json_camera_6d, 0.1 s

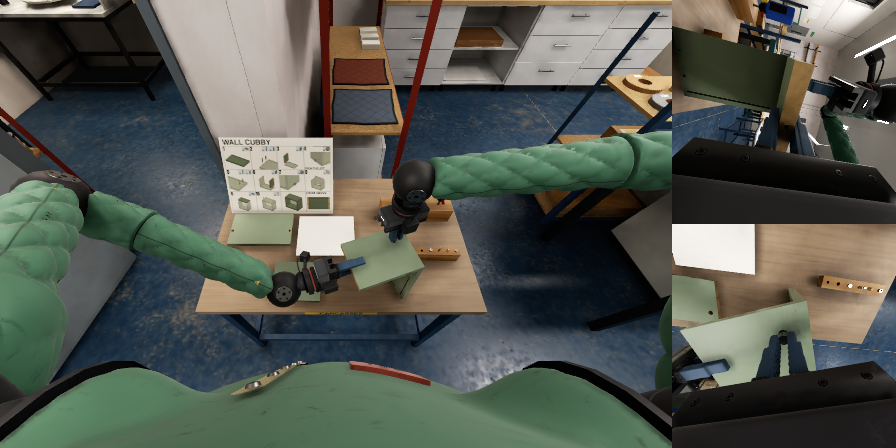R 163 32 701, 1 57 82, 94 -28 18, 12. L 64 106 691, 94 -28 19, -1 -57 -82, 16. Base. Head 0 54. Camera 857, 0 -58 -82
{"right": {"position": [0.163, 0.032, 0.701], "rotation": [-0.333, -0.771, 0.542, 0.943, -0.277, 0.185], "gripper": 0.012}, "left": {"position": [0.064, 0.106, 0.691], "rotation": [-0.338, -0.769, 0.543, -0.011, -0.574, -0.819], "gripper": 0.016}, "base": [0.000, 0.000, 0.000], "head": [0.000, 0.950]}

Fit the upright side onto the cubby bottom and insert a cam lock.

{"right": {"position": [0.162, 0.036, 0.706], "rotation": [-0.333, -0.772, 0.541, 0.943, -0.277, 0.185], "gripper": 0.000}, "left": {"position": [0.064, 0.106, 0.692], "rotation": [-0.343, -0.770, 0.539, 0.003, -0.574, -0.819], "gripper": 0.000}, "base": [0.000, 0.000, 0.000], "head": [0.000, 0.950]}
